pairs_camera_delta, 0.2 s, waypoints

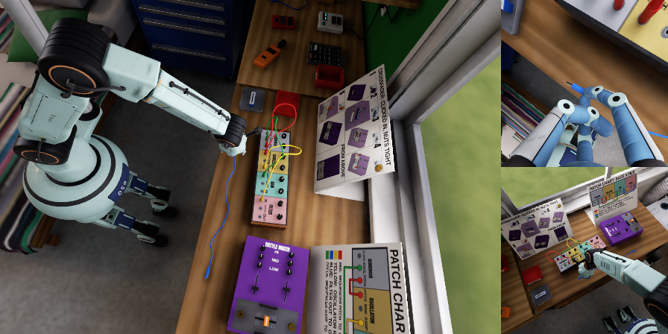R -60 -73 921, -3 10 99, -14 99 -11, 13, tips 0 27 99, 7 3 146, -7 4 146. Base. Camera 1759, 6 -42 -90

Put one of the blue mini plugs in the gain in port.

position x=+0 y=+0 z=+0 rotation rx=+0.2 ry=+0.1 rz=+0.0 grip=-4 thumb thumb_x=+0 thumb_y=+0 thumb_z=+0 index index_x=-11 index_y=+0 index_z=-5 middle middle_x=+11 middle_y=-1 middle_z=-5 | base forward=+0 left=+0 turn_left=+0.0
